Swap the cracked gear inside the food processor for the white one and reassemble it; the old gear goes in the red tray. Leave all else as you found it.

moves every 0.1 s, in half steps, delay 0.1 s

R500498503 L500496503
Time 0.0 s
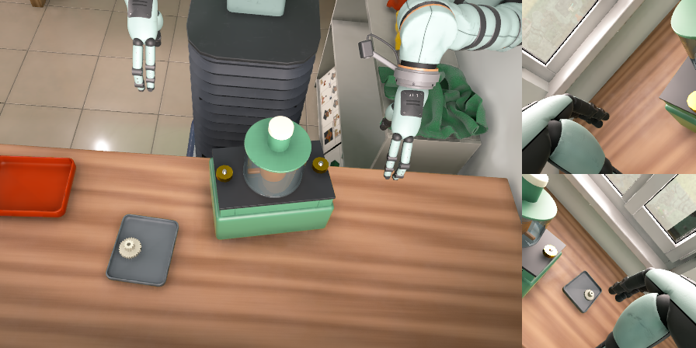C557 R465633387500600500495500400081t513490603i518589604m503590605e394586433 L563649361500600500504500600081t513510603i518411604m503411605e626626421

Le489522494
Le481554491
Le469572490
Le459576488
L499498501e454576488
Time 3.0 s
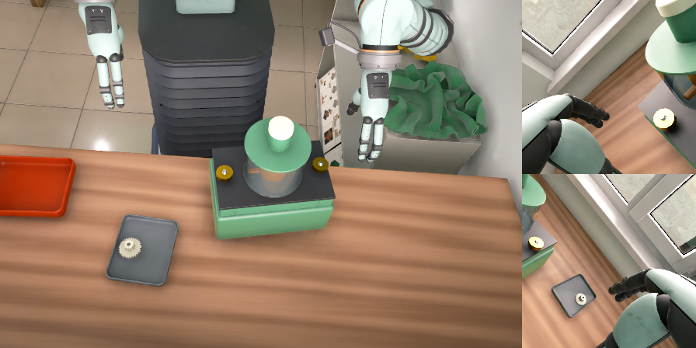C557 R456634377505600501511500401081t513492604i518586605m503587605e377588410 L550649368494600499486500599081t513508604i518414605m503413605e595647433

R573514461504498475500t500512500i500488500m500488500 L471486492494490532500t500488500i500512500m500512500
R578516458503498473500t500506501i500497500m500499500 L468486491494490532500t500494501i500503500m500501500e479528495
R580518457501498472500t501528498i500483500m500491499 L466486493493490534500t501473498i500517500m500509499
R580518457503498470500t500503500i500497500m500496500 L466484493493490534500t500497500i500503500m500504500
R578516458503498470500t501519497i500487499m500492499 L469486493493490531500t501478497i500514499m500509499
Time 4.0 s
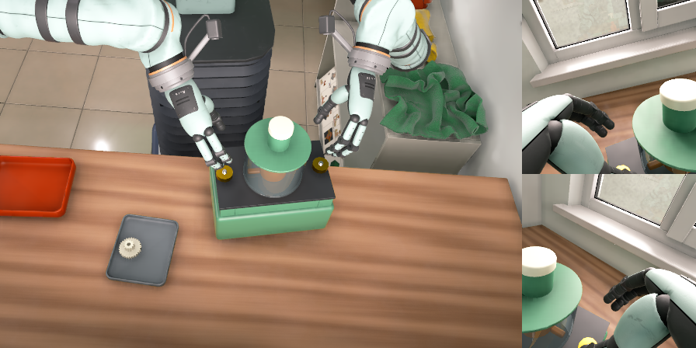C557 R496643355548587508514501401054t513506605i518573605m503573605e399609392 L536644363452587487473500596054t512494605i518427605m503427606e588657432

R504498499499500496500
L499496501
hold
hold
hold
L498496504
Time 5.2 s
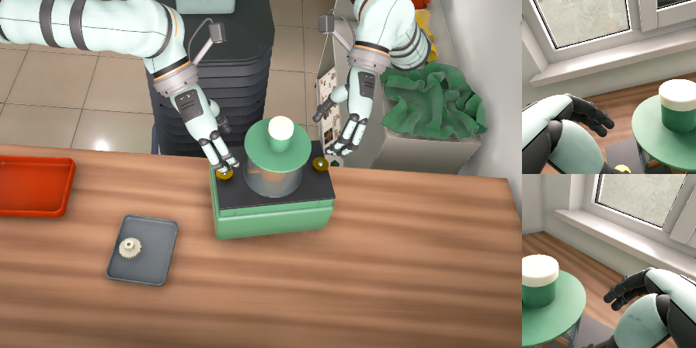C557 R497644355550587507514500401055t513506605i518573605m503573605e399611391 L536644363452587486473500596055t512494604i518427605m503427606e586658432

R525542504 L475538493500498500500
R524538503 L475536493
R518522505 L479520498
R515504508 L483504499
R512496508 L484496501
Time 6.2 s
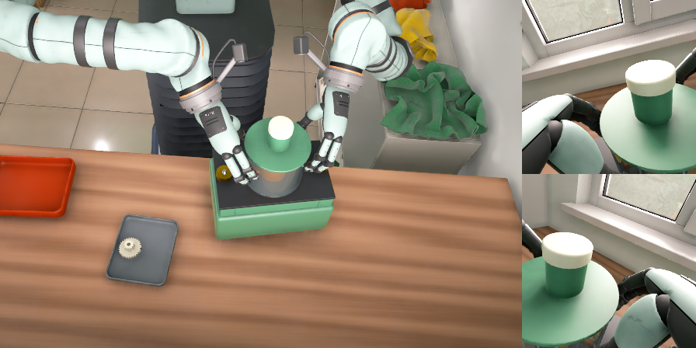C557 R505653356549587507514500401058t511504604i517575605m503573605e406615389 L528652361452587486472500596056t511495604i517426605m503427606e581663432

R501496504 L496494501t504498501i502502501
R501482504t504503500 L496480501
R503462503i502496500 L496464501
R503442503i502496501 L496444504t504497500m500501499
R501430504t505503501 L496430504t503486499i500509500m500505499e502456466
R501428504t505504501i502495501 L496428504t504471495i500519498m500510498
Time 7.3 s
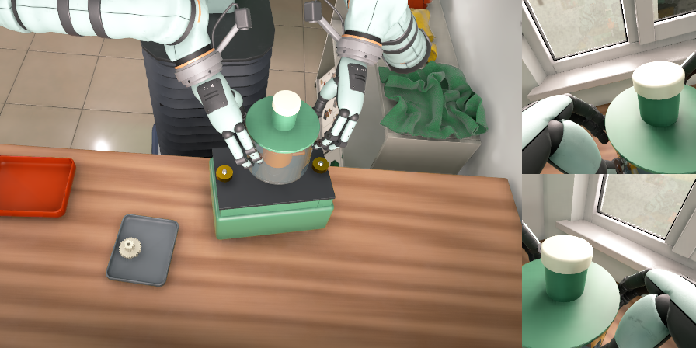C557 R506634347549587507514500401054t507506604i516575605m503571605e411605389 L530633352452587486473500596024t507475602i516435605m504440604e578649419

R512552424t507524497i501483499m500495499 L498554421t506503501i501505500m500498501
R513564434t508516498i501486499m500499500 L498566429499502501500t506503501i501504500
R511572441497502497500t509508500i501490500m500502501 L497574438499504501500t506504501i502502500
R511576444t509505500i501492500m500503501 L497576440t506504501m500499500
R511582447499502499500t509503501i502494501m500503501 L497580443i502501500m500499500
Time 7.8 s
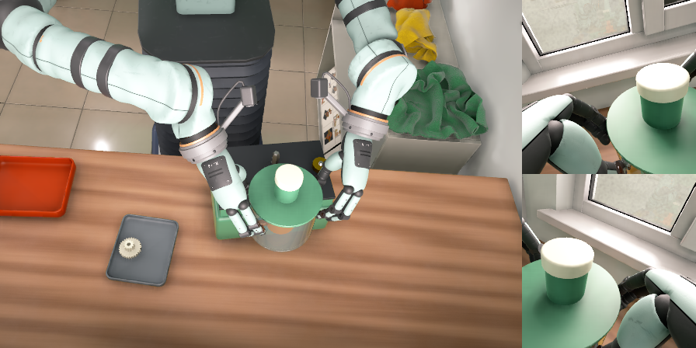C557 R508651326549587507512501401046t503511603i516575605m503566605e421617387 L532651331452587488475499597028t507479603i516437605m503440605e569654417

R511584450t510502501i502495500m500503500 L497584446t505503501
R511586452497502500500t510502501i501496500 L495588450499502501500t506503501i501500500
R509584459t510501501m500502500 L496586457m500499500
R508574476i501498500 L494574473t506502501
R506558492499502499500t510502501 L494558487497500500500
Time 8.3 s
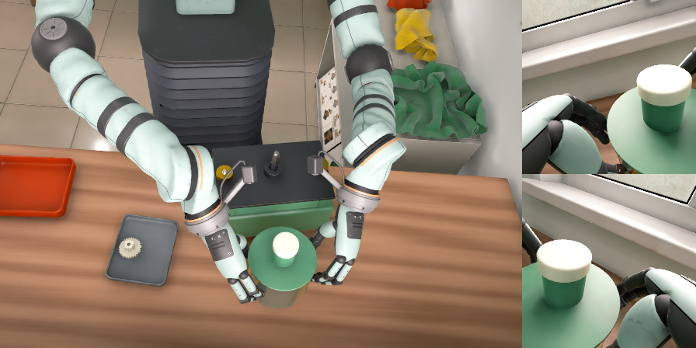C557 R509675312549587506512501401051t503508603i517573605m503569605e437630390 L533675317451587489476499597032t507482603i517436605m503438605e563656415

R504536502t510502501m500501500 L492536497
R505516506 L491516502
R504504507t509501501 L491506502t506502501
Ri501498500 L491502502
hold
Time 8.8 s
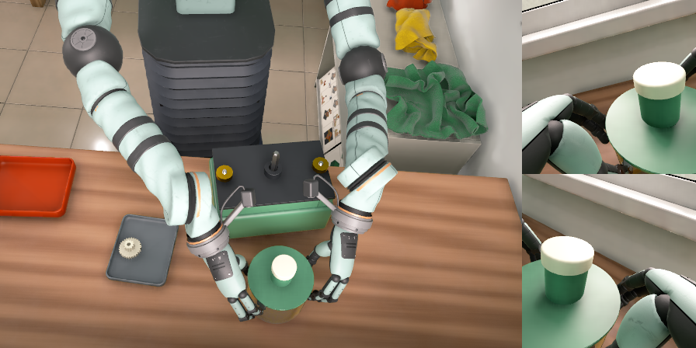C557 R509682311549587506511500401053t505507603i517574605m503570605e442633391 L533682315452587488476500597034t507483604i517434605m503438605e562657416

hold
R496498504t508501501i501499500m500501500 L501498504t506502501i501501500m500498501
R484496504t508499501i501501500m500504500 L511496506t506508501i501496500m500492501
R477492502t506495501i500504500m500507500 L520494507t504514500i500490500m500486500
R474486502t503504500i500496500m500497500 L524486508t502497500i500503500m500503500
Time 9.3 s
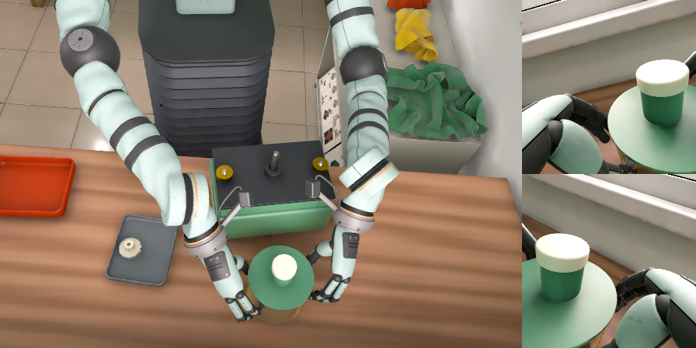C557 R508683311549587506511500401056t511505604i518574605m503573605e438633390 L535682316451586488476500597043t512488605i518432605m503433606e563657416

R483470508t501511500i500489500m500489500 L516466512t501494500i500505500m500506500
R491450517t500512500i500487500m500488500e468486491 L504448516499504499500t500495500i500509500m500505500
R491434538500504508500t500507500i500495500m500498500e454468488 L499446523497516494500t500496500i500505500m500504500
R489430559501508518500t502526494i499484497m500493498e451446488 L499454528496528490500t501480496i500512498m500507498
R488432573500510524500t500502500i500497500m500497500e458436492 L498458534494534487500t500498500i500502500m500503500
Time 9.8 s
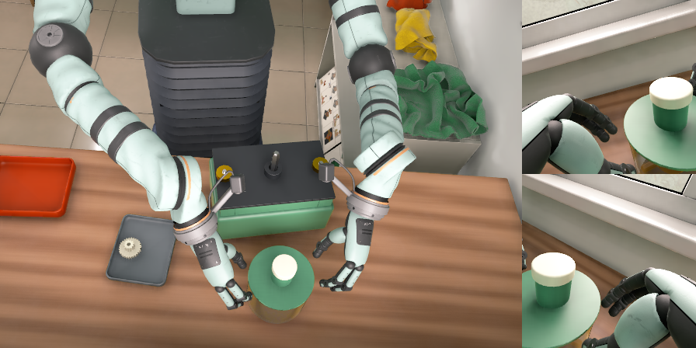C557 R504671316545589504509500400037t513515604i518564605m503565605e425625388 L537672319453588491484502599035t513485605i518438606m503437606e568655417

R488440579500510524500t501512498i500491499m500493499 L498462540494536487500t500502500
R489452575502510526500t499490502i500505501m500501501 L498462545495534488500
R490462572503512527500i500504501 L498460548495534488500i500498500m500499500
R489468580502512528500m500502501 L499466544494536487500
R487470587502510528500 L498472537494536487500
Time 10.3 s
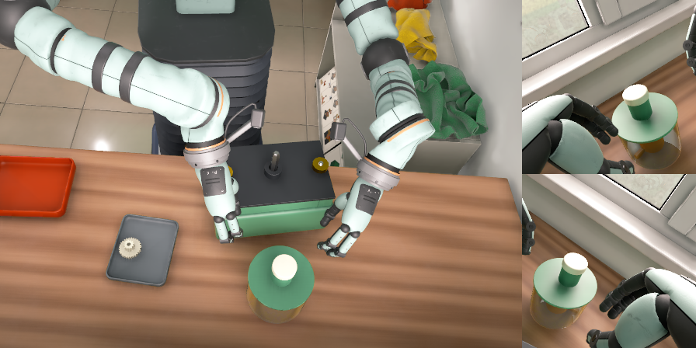C557 R500659335524597500498501400029t513519604i517560605m503561605e421607387 L537663331463593499518508598032t513483604i518439605m503439606e575654420

R487474590502512528500 L497480530495534488500
R488480584503512527500 L496486525495534488500
R490496560503508521500 L496488531495534488500
R494508535502504514500 L497486541495534488500
R496508517 L496486547494536487500
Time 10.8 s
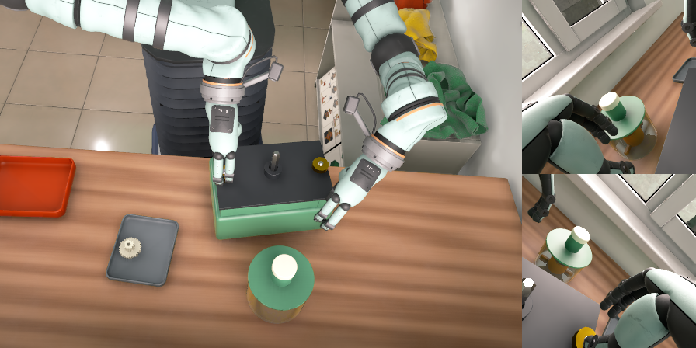C557 R497656355502600499488499401032t512517604i517561605m503561605e426595389 L537659340475597503549510586032t513483604i518439605m503438605e578651421

L496486549494534487500
L495486548495534488500
L497486544495534488500e507496502
L497486544495534488500e507496502
L496488547495534486500e511492503
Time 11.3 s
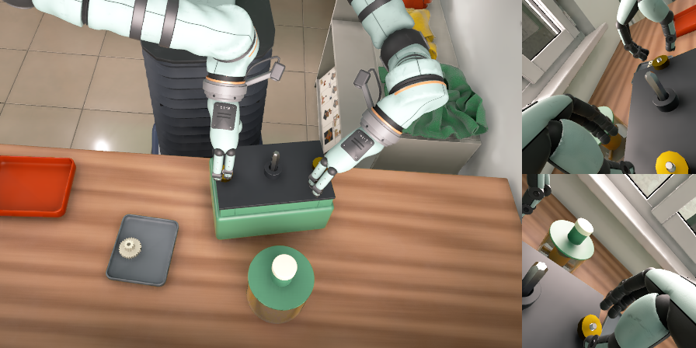C557 R497657356501600500488500401032t512517604i517561605m503561605e426595389 L537656352488599503576507565032t513483604i518439605m503438605e583651423

L497492544495534486500
L495496537495532488500
L497504527498526491500
L498508518499516496500
L497506508500508497500
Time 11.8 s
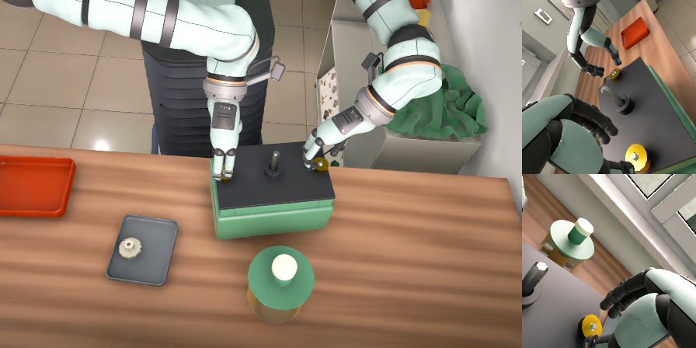C557 R497657356501600500488500401032t512517604i517561605m503561605e426595389 L537656361499600500591501541032t513483604i518439605m503438605e585650425

hold
L497496503500500500500
hold
R499498501 L500498503t500499500
R497510500 L501510504
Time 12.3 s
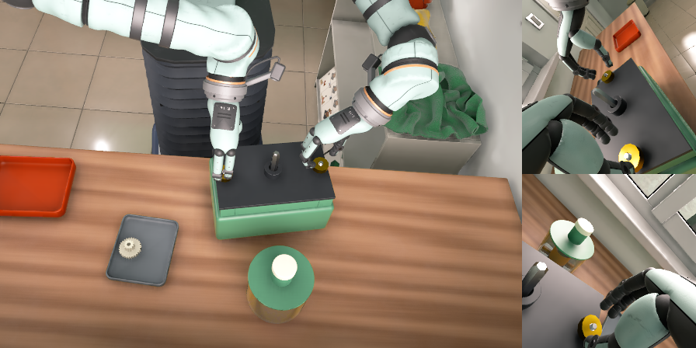C557 R497657356501600500488500401032t512517604i517561605m503561605e426595389 L537657362499600500592500539032t513483604i518439605m503438605e585650425

R496524498501500501500 L503522506
R496526498 L500526506
R497522500 L497522503499498499500
R499512501 L497512503
hold
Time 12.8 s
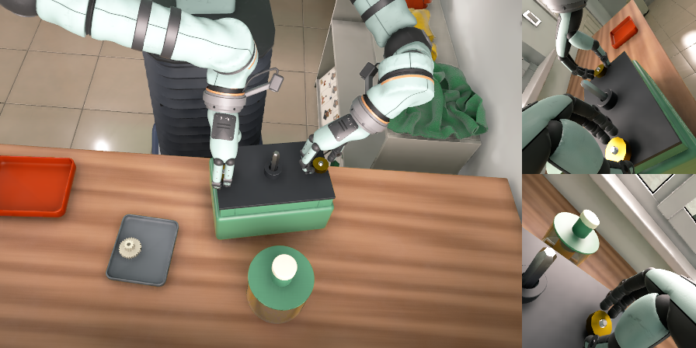C557 R496663355500600500488500401032t512517604i517561605m503561605e427599388 L537663362500600500592500540031t513482604i518439605m503438605e585654427

hold
Rt500503500i500497500m500497500 Lt500497500i500503500m500503500
Rt500506500i500495500m500495500 L499496501t500495500i500505500m500505500
Ri500495500m500495500 Li500505500m500505500
Rt500505500i500495500m500494500 L499496501t500496500i500505500m500505500
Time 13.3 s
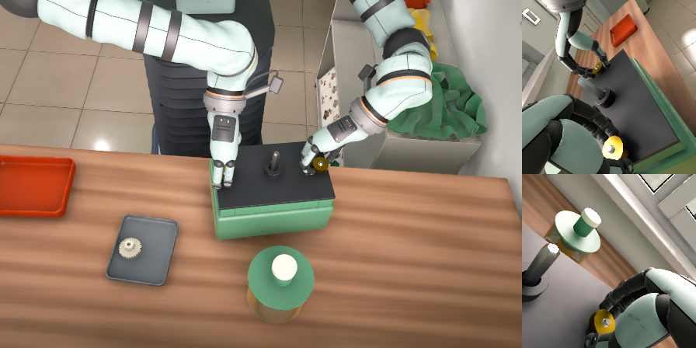C557 R497663355500600500488500401024t513521605i517558606m503558606e427599388 L538663362500600500592500540024t513479604i518443605m503442606e585654427

Rt501500500i500499500m500499500 Lt500501500i500505500m500501500
Rt501510497i500493498m500496498 Lt500495499i500503499m500502499
Rt502521492i500486495m500493496 Lt501483495i499509497m500506497
Rt503529489i499481493m501489496 Lt502474490i499515494m500509496
Rt502527489 Lt502480493i499512496m500507497
Rm501489496 Lt502479493i500513496m501509497
R497496503500496500500 L499496501500494500500t502477492i499515495m501510497
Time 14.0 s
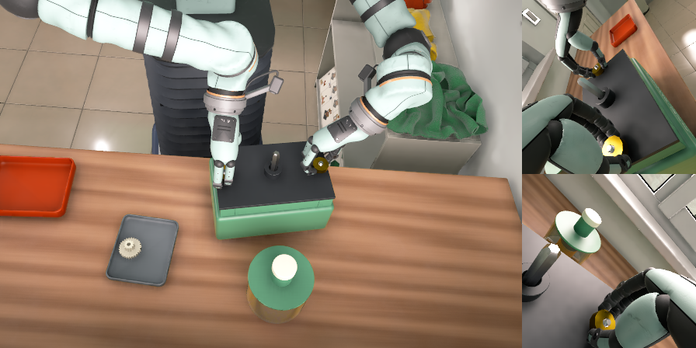C557 R497663355500600500488500401019t513524604i517555605m504557605e427599388 L538663362500600500592500540019t513476604i518445605m503443605e585654427

R497498503500474500500e476514497 L497496500500456500500t502474490i499517494m501511496e499516511
R497498503500452500500 L497496500500418500500
R496496504500442500500 L497496500500400500500t502473489i499518493e509514519
R497496503500438500500 L497496500500396500500
R496498501500438500500 L499496501500396500500e496494490
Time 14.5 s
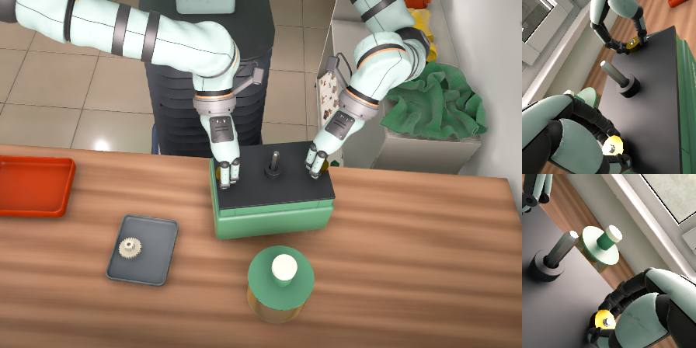C557 R497663356499600500530500405019t514524604i517555605m504557605e417602388 L537663362500600500543500590019t514476604i517445605m504444605e587656431

R496498501500438497500 L500496500500398500500
R496498501501438499500 L500496500500398500500e475480463
R496496501500444500500t500520493i500486496m500492497 L500496500499404499500t501480492i500514495m500508497
R499496501499466499500t500507498i500495499m500497499 L501496501499440499500t500493498i500505499m500503499
R499496501500488500500t500499500i500501500m500501500 L501494501500478500500t499500500i500499500m500499500
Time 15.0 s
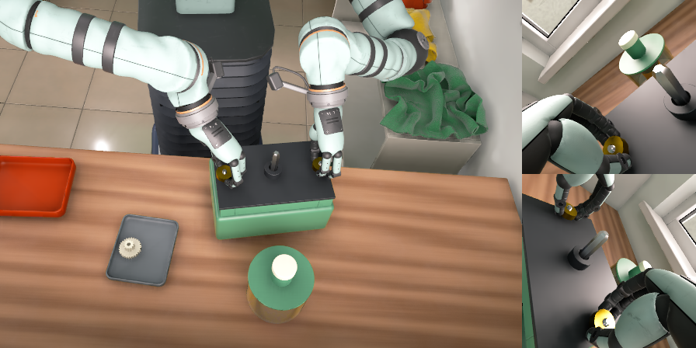C557 R496663356500600500572500431020t515524604i518556605m503557605e408606389 L537663361501600500462500593020t514477604i518445605m503443605e582651423

Ri499501500 Lt500501500i499498500m500498500
R500498503500500500500t499499500i499501500m500502500 L501496504t500501500i499498500m500498500
Rt499498500i500502500m500503500 Lt500501500i500498500m500497500
Rt499494500i500506500m500506500 Lt499505500i500495500m500494500
Rt499492500i500508500 Lt498507500i500493500m500495500
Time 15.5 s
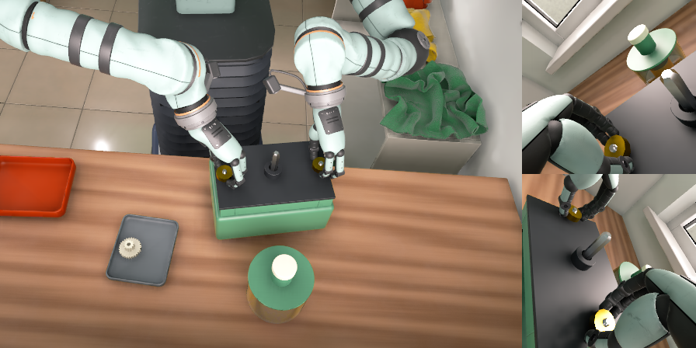C557 R496663356500600500573500431028t514520604i517560605m503561605e408606389 L537663361500600500460500592027t514480605i518441605m503439605e582651423

Rt499495500i500504500m500503500 Lt499505500m500497500
Li500498500
hold
L497496503
Rt499500500
Lt499500500
hold
R500496503500502500500 L500496503500508500500
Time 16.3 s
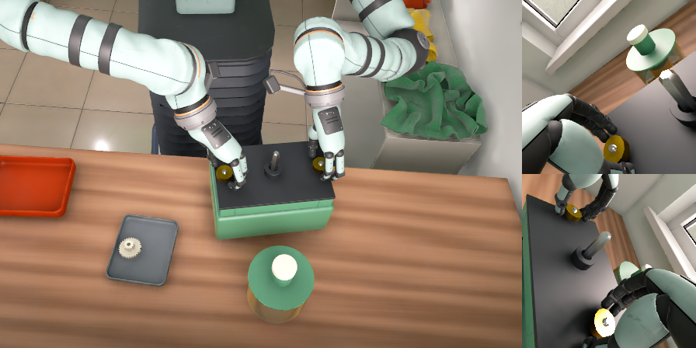C557 R496663356500600500573500431036t513515604i517564605m503564605e408606389 L537663361500600500460500592036t513485605i518436605m503436605e582651423

R499496501500516500500 L500498503500544500500
R499496501500528500500 L496498501500578500500
R500498503500522500500 L485496489499570501500
R497498497 L471496477499548501500
R493496474 L470496467500536500500
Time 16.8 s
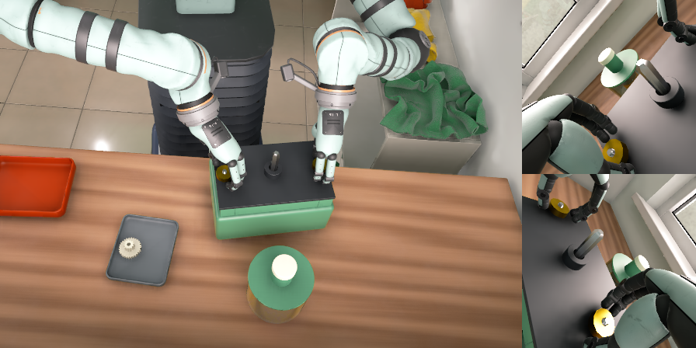C557 R496663356500600500562500421036t513515604i517564605m503564605e409605389 L535663359500600500506500600036t512485605i518436605m503436605e583654426

R492496459 L480496464499532499500
R506498456 L499496466497530500500
R523498466 L514496474499530501500e493502495
R538496485t501501500 L530498491500520500500t499498500
R542496505 L539496507500510500500
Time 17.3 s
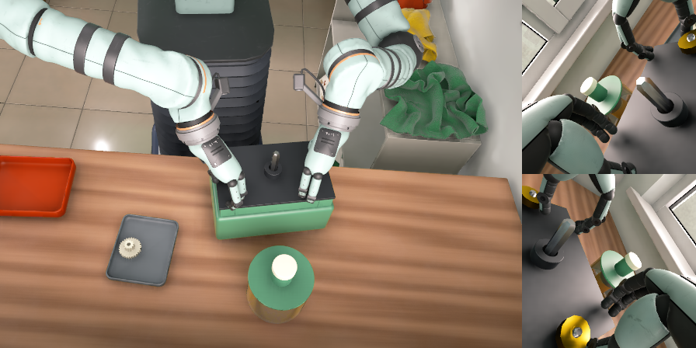C557 R498663346500600501562501421037t511515604i517564605m503564605e416606388 L533663351500600500535500594036t513485605i518436605m503436605e582654424

R534496526 L533496527t499501500
R518496540t503500501 L519496542t499504500
R495496545t503498501 L498496545
R474496540t503497501 L476496539t502506500
R461496522t501496500e463506504 L461496519
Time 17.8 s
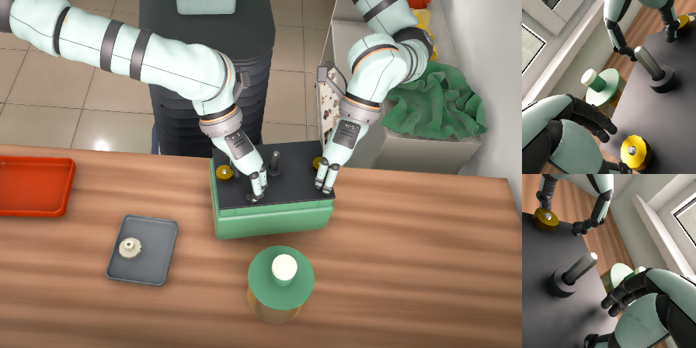C557 R503663353499600500562500422033t514518605i517564605m503564605e416604388 L539663358500600500537500593036t510485604i518436605m503436605e587655430

R455498501t499496500 L455496498t503502500
R464498479t498498500 L466496477t501499500
R482498465 L480498464t500498500
R505496463t498502500 L502498463t500497500e474500480
R523496468 L521496470
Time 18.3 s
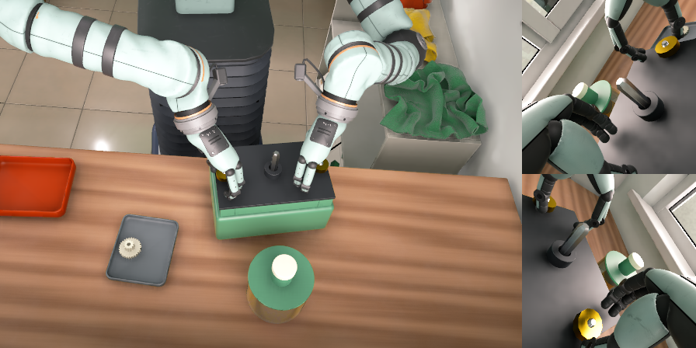C557 R495663349500600500562500421039t513512605i517564605m503564605e411606388 L530663354500600500537500593038t514487604i518436605m503436605e581654424

R538496485t500503499 L536496486t498498500
R542496505 L542496505t498499500
R533496524 L534496526t497501501
R519496539t503500500 L521496543t497504501
R498496545t503498501 L499496552t499506501
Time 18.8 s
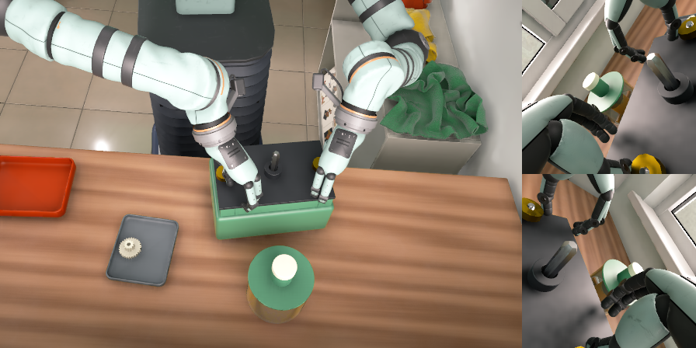C557 R504663348500600501562501422033t511518604i517564605m503564605e418606388 L539662354500600500537500593031t511480604i518436605m503436605e586654429

R477496543t503496501 L481496550t501506501
R459496529 L480496532t503504500
R451498515t500496501 Lt502501500
R469500504t499499500 Lt501499500
R491498502 L500498500t501499500
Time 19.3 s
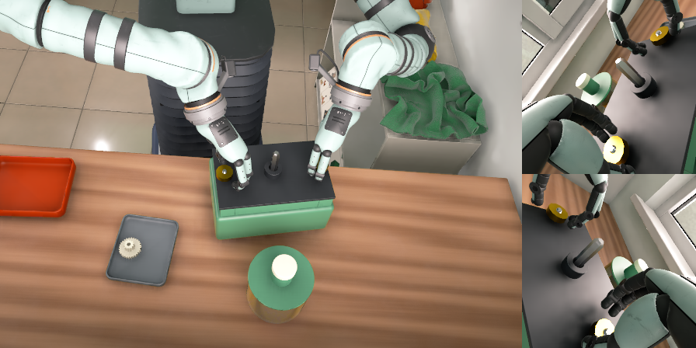C557 R496662356500600500562500421037t514515605i517564605m503564605e410604389 L537662362500600500537500593037t512486605i518436605m503436605e588655431

hold
Rt499500500
hold
hold
hold
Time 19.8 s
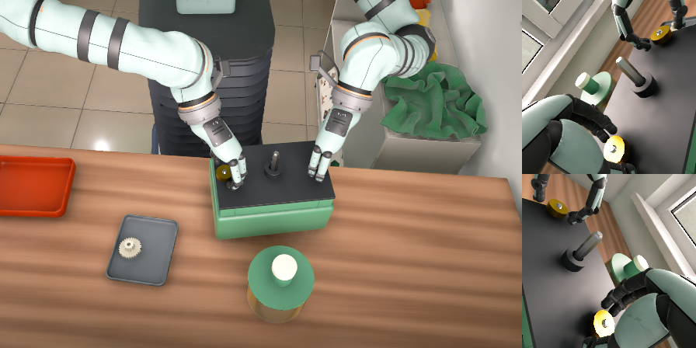C557 R496662356500600500562500421037t513515605i517564605m503564605e410604389 L537662362500600500537500593037t513485605i518436605m503436605e588655431

L497496503
hold
hold
R497498500 L479498492
R495500494 L463498480e466506472
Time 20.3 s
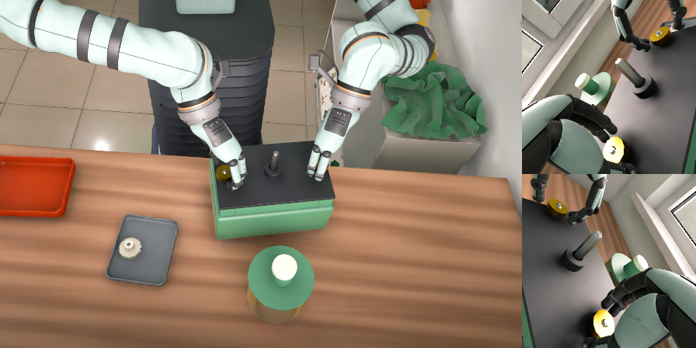C557 R496662356500600500562500421037t513515605i517564605m503564605e410604389 L535662361500600500537500593037t513485605i518436605m503436605e587654430

R491500476 L466496469
R495498459 L481496461
R510496458 L503496462t499498499
R527496467 L526496469
R539496486t501503500 L540498491
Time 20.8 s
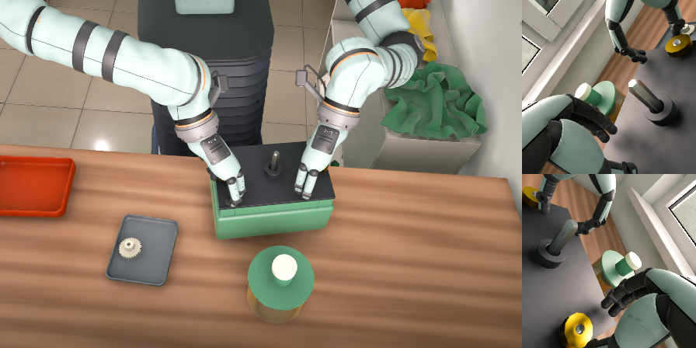C557 R498663346500600501562501422038t511513605i517564605m503564605e414606388 L533662351500600501537499593035t514484604i518436605m503436605e581653424

R542496508 L542496513
R531496531t503503500 L531496534
R514496545 L512496546t499505501
R489496545t503498500 L488496543t501507501
R467496535499500499500t502496500 L467496532e493510501
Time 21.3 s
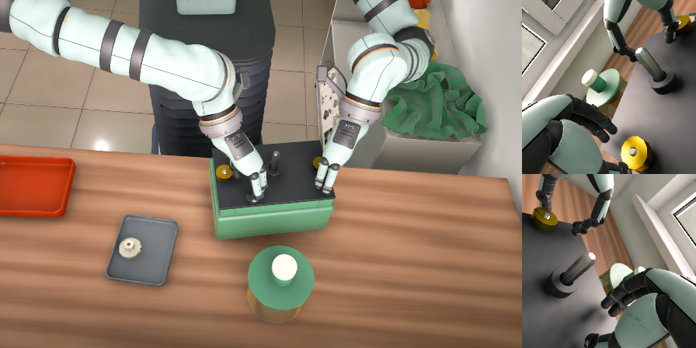C557 R504663353499600500562501422032t514519604i517564605m503564605e417605388 L539662358500600500537500593036t510485604i518436605m503436605e588654430

R454496512t501495500 L456496511t503503501
R455498489t499496500 L455496487
R473498470 L473498468t501498500
R493498460t496500500 L493498460
R516496464t497502500 L516496464t500497500
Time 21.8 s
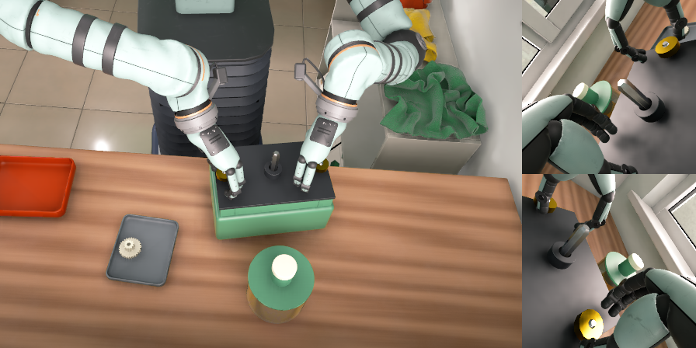C557 R495663349500600500562500422041t513511604i517564605m503564605e411605389 L530662354500600500537500593038t514487605i518436605m503436605e582654424

R535496476t498504500 L535496479t498497500
R541496498t500504500 L542496502
R539496519 L540496523t496500499
R522496536t504502500 L524498541
R502496547 L503496548t499506500e516512523
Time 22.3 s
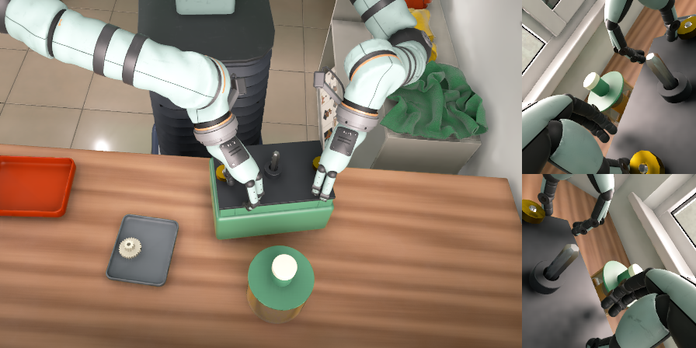C557 R504662349500600500562500422033t510519604i517564605m503564605e418605388 L539662355500600500537500593031t511480604i518436605m503436605e587653428

R478496541t504497501 L477496540t501507501e500512508
R459496526t502495501 L459496524t503505501
R453498502 L455496498
R463500480t498496500 L461496476t503500500
R482500465t496498500 L482496462t501499500
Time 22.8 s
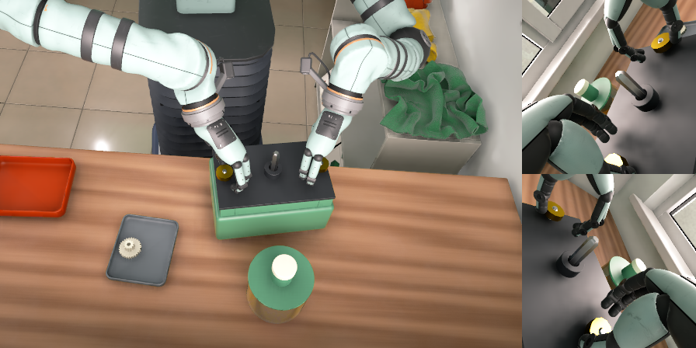C557 R496662353500600500562500422039t516513605i517564605m503564605e410604389 L531662358500600500537500593039t513488605i518436605m503436605e584654426

R503498459t496501500 L505498458t500498500
R526496469t497503500 L525498471t499497500
R540496485t499505499e541514492 L542496489t497497500
R541496509t500504499e536512495 L543496512t496499500
R533496530 L534496534t496502500
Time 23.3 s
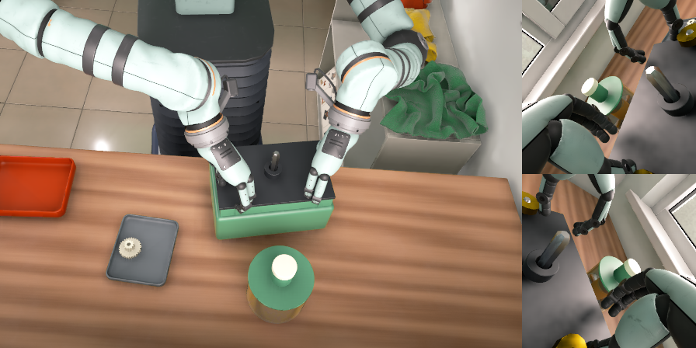C557 R502662346500600500562500422036t509515604i517564605m503564605e417606388 L537662351500600500537500593032t514480604i518436605m503436605e584653425

R514494545t503501500 L514496545t497505500
R491496549t504499501 L489498548t500507501e509514516
R469498534t503496501 L467496532
R455498514t501495501 L456496511t503503501
R457498488t499495501 L457496485t502500500
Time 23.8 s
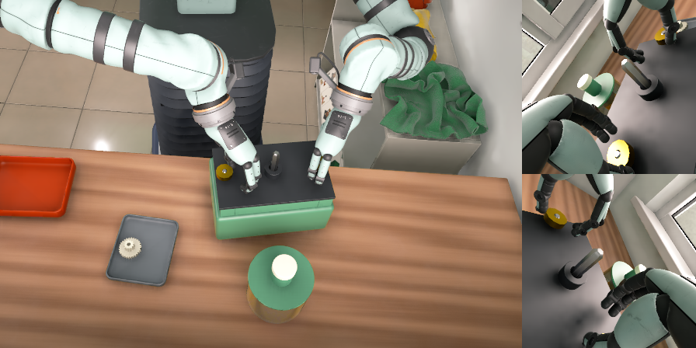C557 R499662355500600499562500422034t516517604i517564605m503564605e412604388 L534662360500600500537500593039t511488605i518436605m503436605e586654428

R467498470t497496500 L470496467t502498500
R492498461t496499500 L495498459t501496499
R516496461t496502500 L516498461
R534496477t498503500 L533496480
R543496496t500504500 L542496502t498498500
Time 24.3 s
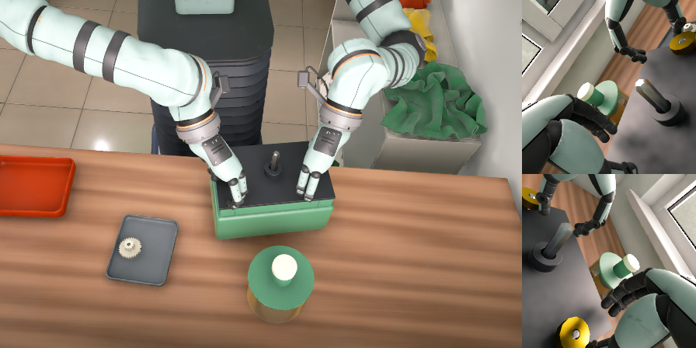C557 R499662346500600500562500422039t510512605i517564605m503564605e415605388 L534662351500600501537499593035t514484604i518436605m503436605e582652424

R536496521 L539496524t499500500
R522496539t503502500 L525496542e523510528
R501496545t504500500 L499496552t499506501e514512525
R478496544t504496500 L481496553t501507501e511508517
R458496531t502495500 L480496534t503505501
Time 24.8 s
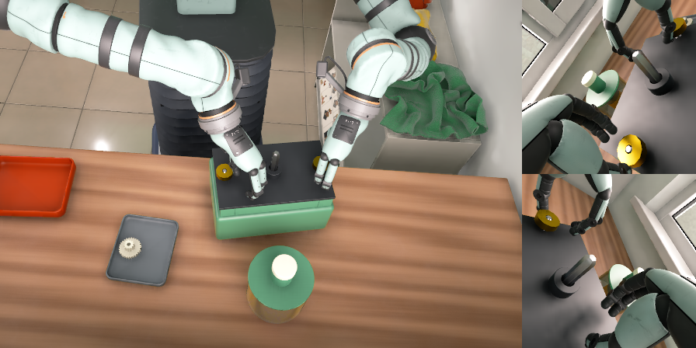C557 R503662354500600500562500422032t514519604i517564605m503564605e416603388 L538662361500600500537500593036t511485604i518436605m503436605e588654431

R451498518t500494500 L488496511t502501500
R469500507t498496500 Lt501499500
Rt498499500
Lt500499500
R500496503t499501500
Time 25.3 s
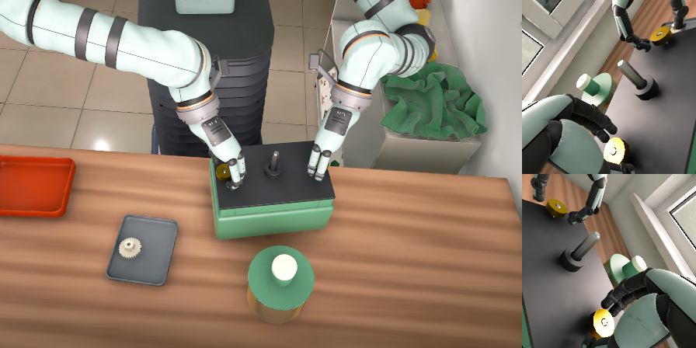C557 R496662356500600500562500422037t513514604i517564605m503564605e410603389 L537662362500600500537500593037t513485605i518436605m503436605e589654431

L498496504
hold
hold
hold
R497496503
R497496503
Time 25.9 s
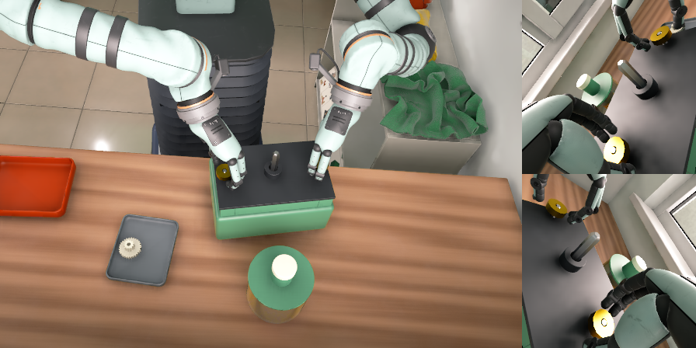C557 R496662356500600500562500422037t513515604i517564605m503564605e409603389 L537662362500600500537500593036t513485605i518436605m503436605e589654431

hold
hold
R497498500 L479498492
R496500496 L463500480
R493500477 L467498470
R495498462 L479496465
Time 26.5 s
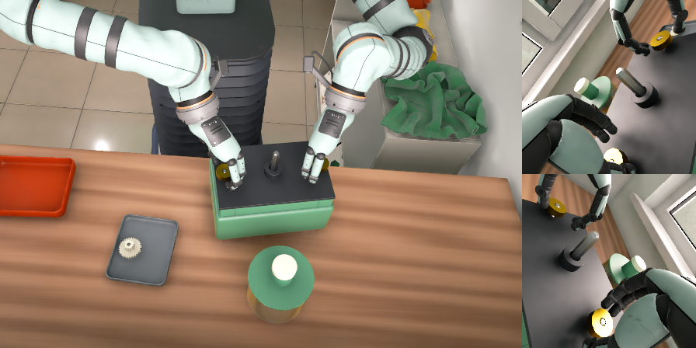C557 R496662354500600500562500422037t513515604i517564605m503564605e409603389 L532662359500600500537500593038t513487605i518436605m503436605e584654426

R508496458 L500496462t499497500
R523496466 L519498467
R536496483 L535498485t496497500
R541496503 L542496505t496499499
R533496524t503501501 L536496527e520510522
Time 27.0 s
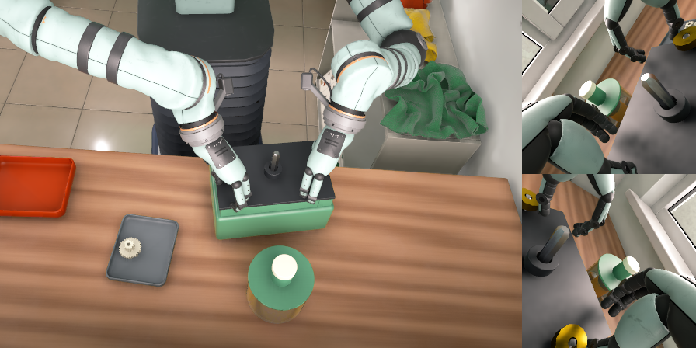C557 R500662345500600500562500422036t510515604i517564605m503564605e417605388 L535662351500600500537500593033t514482605i518436605m503436605e584652425

R518496540 L521496541t498503500
R495496545 L497496544t500506501
R476498539t502496501 L477496537
R461498519t500497500 L462496518t502502500
R457498501t499497500 L458498498t502501500
